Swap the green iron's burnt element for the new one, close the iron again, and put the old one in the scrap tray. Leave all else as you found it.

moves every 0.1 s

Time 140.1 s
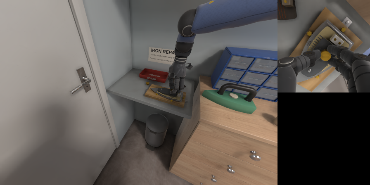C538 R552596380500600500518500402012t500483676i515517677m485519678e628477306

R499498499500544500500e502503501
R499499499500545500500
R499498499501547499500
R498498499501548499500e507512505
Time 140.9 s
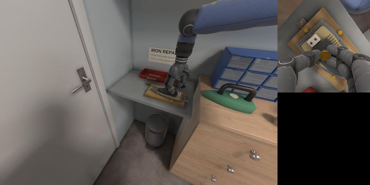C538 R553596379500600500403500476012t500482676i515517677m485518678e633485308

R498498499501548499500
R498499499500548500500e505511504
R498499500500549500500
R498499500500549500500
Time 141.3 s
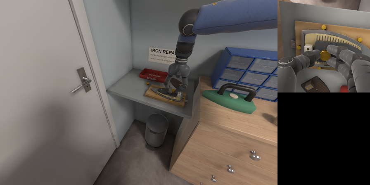C538 R553596379500600500412500547012t500482676i515516677m485517678e635489310

R497499500500547500500e504510504
R498499500500545499500
R497499500500544499500e497494498
R498499500501544500500e497492496
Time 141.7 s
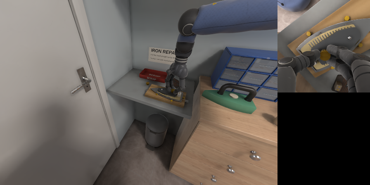C538 R553596378500600500461500592012t500481676i515516677m485517678e635490311

R498498500501541500500t500515494i500491497m500489496
R498498500500528500500t500505498i500497499m500496499e500501501
Rt500499500i500501500m500501500e495490497
R499495500500488500500t500498500i500502500m500502500e492482493
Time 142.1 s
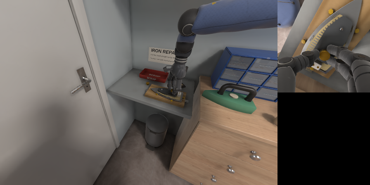C538 R552596378500600500491500600016t500479676i515517677m485518678e634488310

R500491499500469500500t500498500i500504500m500503500e493482491
R500491499500459500500t500497500i500504500m500504500e495486493
R500495500500454500500e496490495
R500498501500452500500i500503500m500503500e496492497
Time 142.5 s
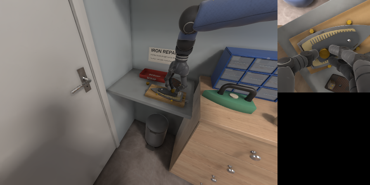C538 R553593379500600500434500575023t500476677i515521677m485522678e631481306

R500499501500452500500t500498500i500503501
R499499501500452500500e495491496
R499499500500454500500m500501500
R499498500500456500500i500501500
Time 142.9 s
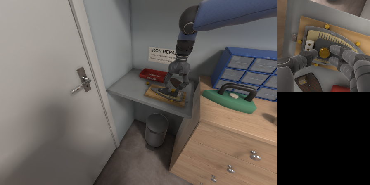C538 R553593379500600500401500514026t500475677i515523678m485524678e628476305

R499499500500456500500
R499499501500454500500
R498498501500452500500
R498498501500452500500
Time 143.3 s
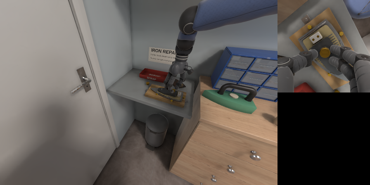C538 R553593380500600500415500447027t500475677i515524678m485524678e626473304

R498499500500451500500e493490497
R498499500500451500500
R498499500500452500500e491489496
R497499500500452500500
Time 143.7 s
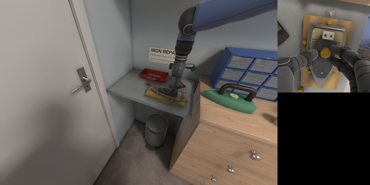C538 R553594380500600500464500407027t500475677i515524678m485524678e622468302

R497499499500452500500e490489496
R498498499500451501500
R498498499500451501500e490488495
R498499499500451500500
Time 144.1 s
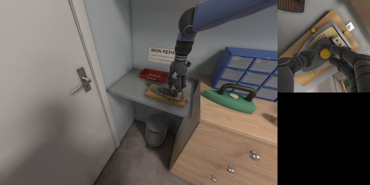C538 R552594380500600500545500411027t500475677i515524678m485524678e617463300

R497498498501451500500
R497499498500450500500e488489494
R499498498500449500500
R498498498500449500500e485488495
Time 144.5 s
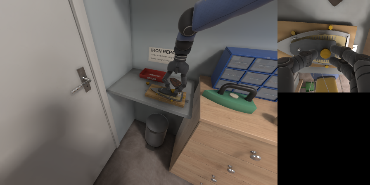C538 R552593379500600500594500466027t500475677i515524678m485524678e611457297

R499498498500449501500
R499500498500449501500e485489496
R499502498500449500500
R499503498500450500500t500505500i500495500m500495500
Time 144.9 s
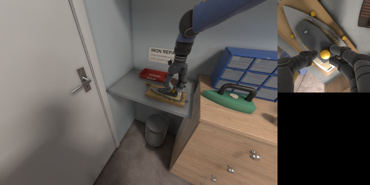C538 R552594379500600500595500533027t500475677i515524678m485524678e604451295

R500504498500450500500
R501504498500453500500t500505500i500495500m500495500e484492498
R500502499500470500500t500505500i500495500m500495500e489495499
Rt500501500i500499500m500499500
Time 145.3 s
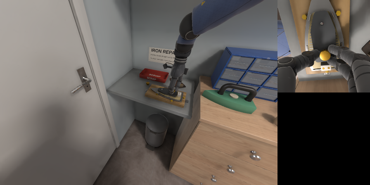C538 R552596378500600500557500582017t500480677i515519678m485519678e597448293

Rt500507497i500494498m500495498
Rt500515493i500489495m500489495
R498499499500503500500t500523489i500483493m500483493
R498498500500521500500t500525488i500482492m500482492e517511506
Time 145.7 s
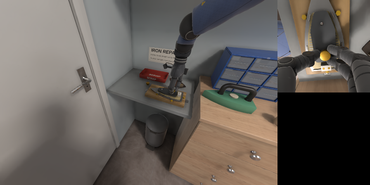C538 R552596378500600500561500580013t500482676i515517677m485518677e598448294

R498497500500540500500t500525488i500481492m500481492
R498497501500548500500
R498497501501550500500
R498497501501551499500e516513508
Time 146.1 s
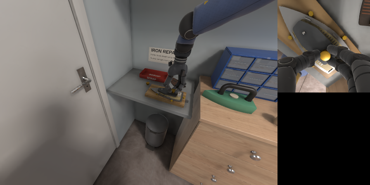C538 R552596379500600500596500529012t500482676i515517677m485518677e607454296

R498497501500550499500
R498497501500550500500
R499497501500550500500e515514506
R499497501500550500500
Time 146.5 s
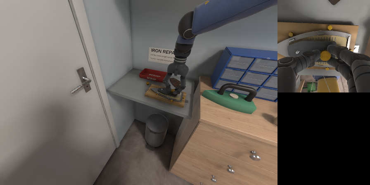C538 R552596379500600500589500455012t500482676i515517677m485518677e613460299

R499497501500549500500
R499497501500550500500e513514506
R499497500500550499500
R499497500500550499500
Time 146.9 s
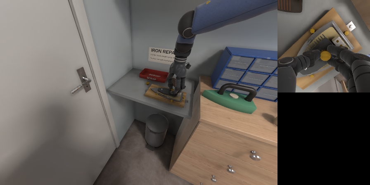C538 R552596380500600500526500403012t500483676i515517677m485518677e619466302

R499497500501550500500e513514505
R499496500501550500500
R499497500500550500500
R499497500500550500500e510514506
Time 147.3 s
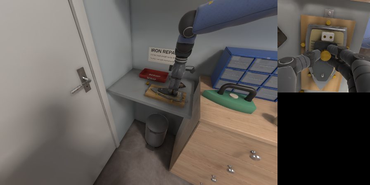C538 R553596380500600500461500408012t500483676i515517677m485518677e625472304

R499496499500549499500
R498497499500548499500
R498497499500548500500e509512504
R498496499501548500500
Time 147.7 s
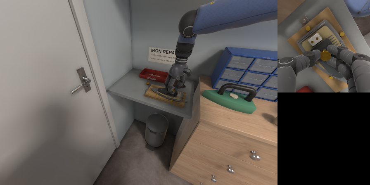C538 R553596379500600500406500467012t500482676i515517677m485518677e628477305

R498496499501548499500
R498497499500548500500e506512504
R498497499500548500500
R498496499500547500500
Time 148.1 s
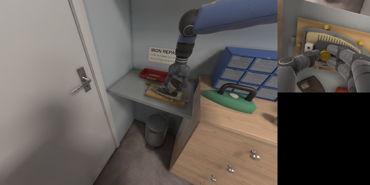C538 R553596379500600500404500529012t500482676i515517677m485518677e631482307

R497496500500547500500e505510505
R497497500500548500500e504508504
R497496500500548499500
R497496500500548499500
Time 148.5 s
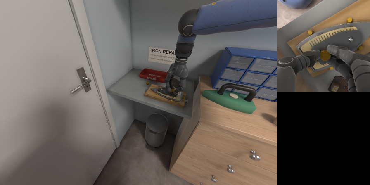C538 R553596378500600499454501589012t500482676i515516677m485517677e633486309

R497497500501548500500e505510503
R497496500501548500500
R498496500500536500500
R499497500500517500500
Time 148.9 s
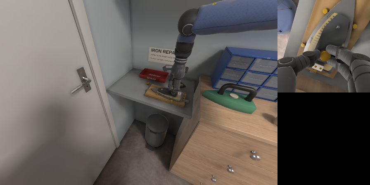C538 R552596378500600499511501599011t500482676i515514677m485518677e635490311

Ri500485493m500479491
hold
Rt500523489i500486494m500480492
Rt500511495i500493497m500490496e498496498
R500496500t500499500i500501500m500500501e496491497
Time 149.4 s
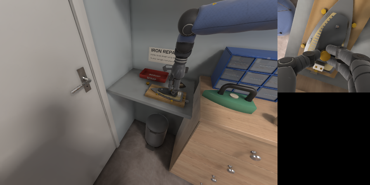C538 R552596378500600500512500599012t500482676i515514677m485518678e635490310

R500495500t500498500i500502500m500502500e496489496
R500494500t500498500i500503500m500503500e496489495
R499490499t500498499i500503499m500504499e493484492
R498484500501499500500t500500499i500502500m500501500e489476489
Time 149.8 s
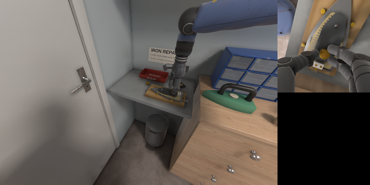C538 R552594378500600500512500599019t500478676i515518677m485521678e632483308

R494480504504490499500t500495500i500508500m500504500e489475488
R488483509509478499500t500495501i500507501e493483490
R482488515514466498500t500495501m500504500e496488492
R479491520519458495500e499491492
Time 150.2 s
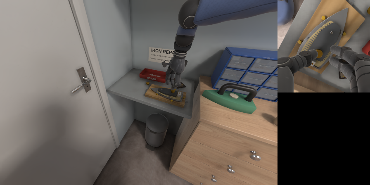C538 R548587383500599512482488598028t500474676i515525678m485525678e628474303

R476494522520453492500e497492495
R474496523519452489500i500501500e495494498
R474497524516452487500e491495503
R474499524511452484500e485496508
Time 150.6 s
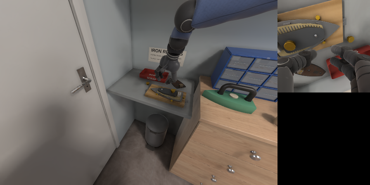C538 R538586394497593537421475556030t500473677i515526678m485526678e624470302

R475501525505454483500e473490510
R476502525499456484500e464488513
R477502524494457484500e460491518
R478504524490458485500e454497523
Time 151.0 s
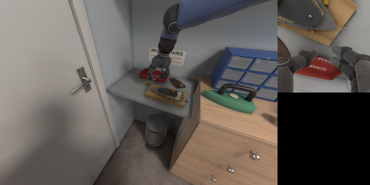C538 R528587404495594534400497492031t500473677i515526678m485526678e609465308

R478506524486459487500e446500526
R479507522485461490500e442504527
R480509520485464492500e439507527
R483513517487469494500e443511525
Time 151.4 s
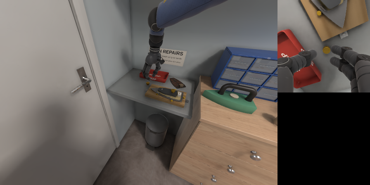C538 R519591414497600509422504438031t500473677i515526678m485526678e583466319

R487516513491477496500e460515522
R493515507495486498500e480516518
R497507502499494499500e494510510
Re500505504
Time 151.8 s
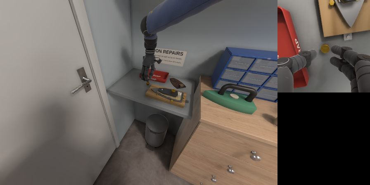C538 R516597417500600500439500421031t500473677i515526678m485526678e572471325

R499498499501500500500
hold
R499503499500502500500
R500512499500507500500
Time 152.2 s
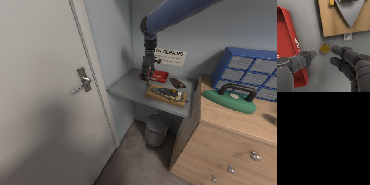C538 R516597417500600500439500421031t500473677i515526678m485526678e573471326

R500518498500508500500
R500520499500505500500
R499515499t500507500i500493500m500493500
R498507499t500511500i500489500m500489500
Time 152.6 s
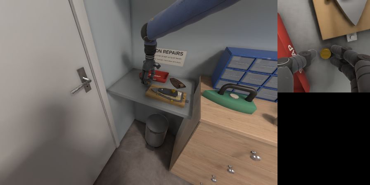C538 R516606417500600500432500426029t500474677i515525678m485525678e575476329

Rt500504500i500497500m500496500
Rt500504498i500497499m500498499
Rt500510495i500493497m500494497
R499500499t500518492i500486495m500488495
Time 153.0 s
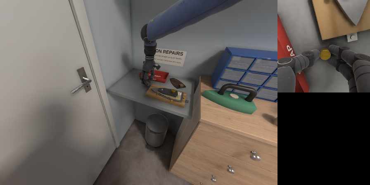C538 R516606417500600500432500426016t500481675i515520678m485519677e575476329

Rt500517492i500486494m500487495
Rt500513495i500488496m500491497
R499497499t500510497i500489497m500492498
R500487498501496500500e497493495
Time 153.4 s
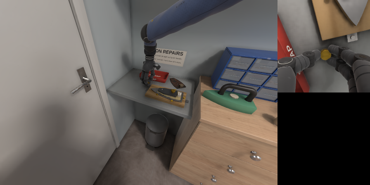C538 R516606417500600500432500426013t500482675i515519677m485517677e575476329

R501476496502491500500t500511496i500489496e498484488
R504470490506476500500e505473478
R508472485510461499500e513467469
R510478482512453498500t500515494i500487495m500490496e514466466
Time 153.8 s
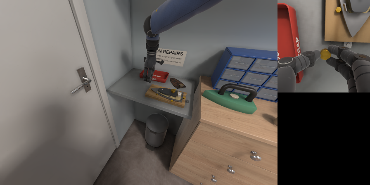C538 R518595413499600509462508408013t500482676i515519678m485517677e578464319

R510484482512451496500t500517493i500485495m500488496e513469466
R510488482512450493500t500519492i500484494m500487495e508472468
R510491482511450491500t500518492e504475469
R509492481509450489500e498477472
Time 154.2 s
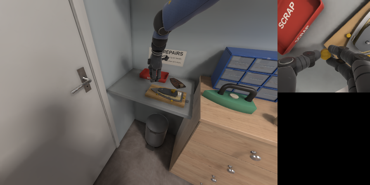C538 R522591407496597523527523407012t500483675i515519678m485517677e581451304

R510493482507450487500e494480475
R509494483504451486500e490483480
R509496483501452486500e486486484
R510497484498453486500e483488487
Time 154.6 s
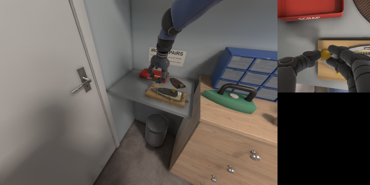C538 R528588399495596528591516461012t500483675i515519678m485517677e576442293

R509498484495453486500e481491491
R508498485493454488500e487496496
R508499486492455490500e496501502
R509501487491456491500e502505507
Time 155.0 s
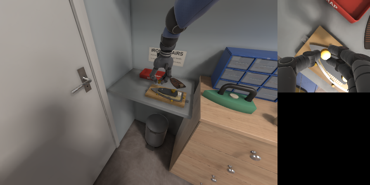C538 R532588392497598517596498529012t500483675i515519678m485517677e571439290

R508502487490457493500e505507511
R507504487490458494500e503508512
R506507489492465496500e502508512
R503509491494473498500e502509512
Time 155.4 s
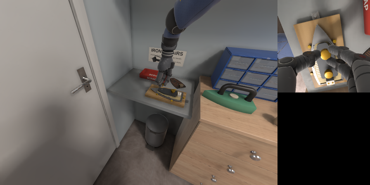C538 R536591387499600503562498578012t500483675i515519678m485517677e573441293

R502505495497486499500
hold
Rt500515494i500485494m500489496
R498498499499500500500t500511496i500488496m500491497
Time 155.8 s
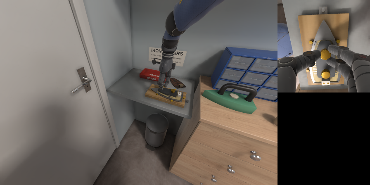C538 R537592386500600500552500585012t500483675i515519678m485517677e573442294

hold
R499499500500500500500
R499500499
R499503498e506504506
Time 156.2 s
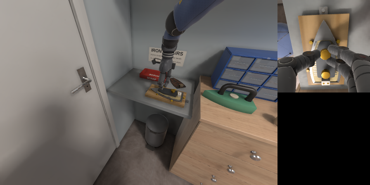C538 R537592386500600500552501586013t500482676i515519678m485517677e573442295

R499505498e511507508
R500506499e512509509
R500505499e511508508
R498503499t500513495i500487495e507506507
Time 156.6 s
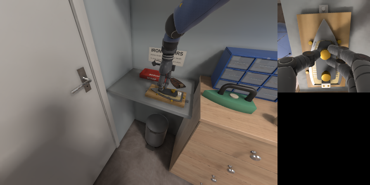C538 R537595385500600500552500585013t500482676i515518678m485516677e577445297

hold
Rt500515493i500486494m500490496
Rt500517492i500485494m500488495
R498501499500505500500t500518492i500484494m500487495e508506506
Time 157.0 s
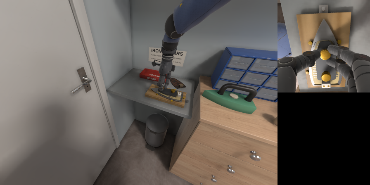C538 R537595386500600500553500585012t500482676i515518677m485516676e578445297

R497501499500525500500e539522517
R497501500500544500500e566542528
R497501500500551500500e563548529
R497500500500552500500
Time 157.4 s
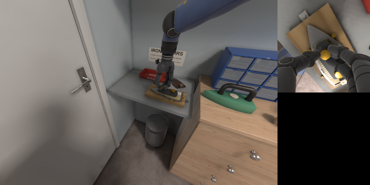C538 R536595386500600500592500538012t500482676i515518677m485516676e599458305

R497501501499551500500
R497501501499551500500
R497501501500551499500
R498501501500550499500
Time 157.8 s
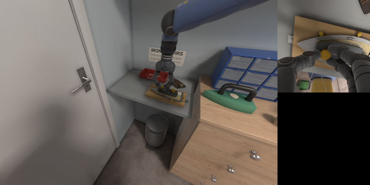C538 R536595386500600500593500464012t500482676i515518677m485516676e606466310

R498501501500550500500e512517509
R499500501500550500500
R499501501500550500500
R499501501500551500500e512517509
